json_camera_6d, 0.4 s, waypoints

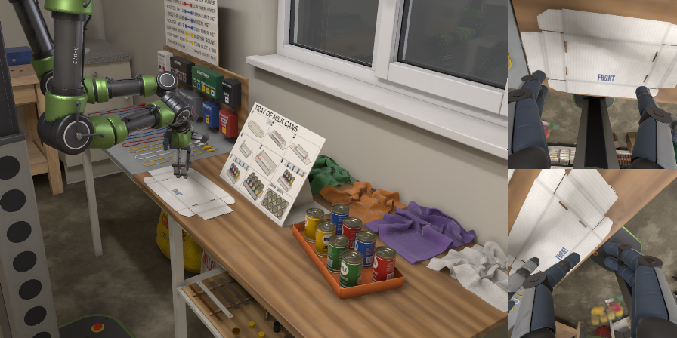R -221 3 1682, -2 91 42, -13 41 -90, 35, tips 0 -27 145, 12 26 147, -12 26 147. L -260 -56 1834, -2 91 42, 57 35 -74, 126, tips 0 75 145, 12 -74 147, -12 -74 147. Base. Camera 1638, 1 -91 -41
{"right": {"position": [-0.221, 0.003, 1.682], "rotation": [0.992, 0.067, -0.109, -0.127, 0.412, -0.902], "gripper": 0.035, "thumb": [0.000, -0.027, 0.145], "index": [0.012, 0.026, 0.147], "middle": [-0.012, 0.026, 0.147]}, "left": {"position": [-0.260, -0.056, 1.834], "rotation": [0.823, -0.224, 0.523, 0.568, 0.350, -0.744], "gripper": 0.126, "thumb": [0.000, 0.075, 0.145], "index": [0.012, -0.074, 0.147], "middle": [-0.012, -0.074, 0.147]}, "base": [0.000, 0.000, 0.000]}

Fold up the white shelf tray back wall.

{"right": {"position": [-0.220, 0.002, 1.687], "rotation": [0.993, 0.064, -0.096, -0.114, 0.410, -0.905], "gripper": 0.035, "thumb": [0.000, -0.027, 0.145], "index": [0.012, 0.026, 0.147], "middle": [-0.012, 0.026, 0.147]}, "left": {"position": [-0.259, -0.056, 1.839], "rotation": [0.822, -0.218, 0.526, 0.569, 0.346, -0.746], "gripper": 0.126, "thumb": [0.000, 0.075, 0.145], "index": [0.012, -0.074, 0.147], "middle": [-0.012, -0.074, 0.147]}, "base": [0.000, 0.000, 0.000]}
